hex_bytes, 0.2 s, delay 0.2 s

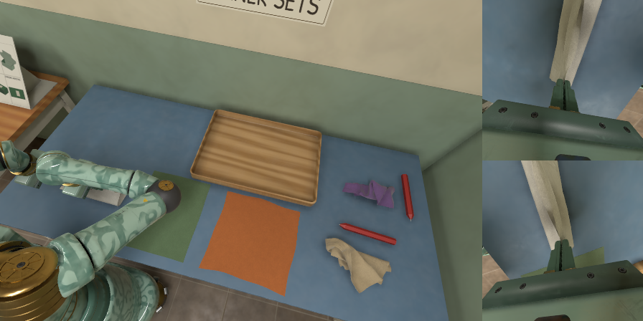R -447 778 366, 6 97 22, 25 -22 94, 2. L -599 781 399, 6 97 21, -24 22 -95, 2. Base. Camera 874, 4 85 53, 100 -5 0

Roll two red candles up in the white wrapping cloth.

7FF7488647797FF802FFF8028B78618858037FFFFF800800800
